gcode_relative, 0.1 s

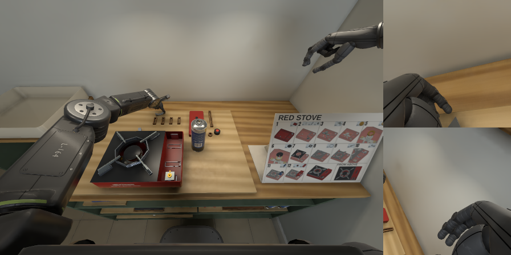R 523 -360 408, 26 16 -95, 81 51 30, 20, tips 13 23 104, 20 56 106, 5 56 105, -8 34 56, -18 33 50. L 747 175 50, 13 -28 -95, -91 -42 0, 14, tips 13 -21 104, 13 -58 105, 5 -36 62, -8 -34 56, -18 -33 50. Base. Head 0 48. Camera 133 -2 567, 67 0 -74, 0 -100 0

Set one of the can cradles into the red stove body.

T1 G91 G1 X0.0 Y0.0 Z0.0 A0.0 B0.0 C0.0 S19.4
T2 G91 G1 X0.4 Y0.0 Z-0.8
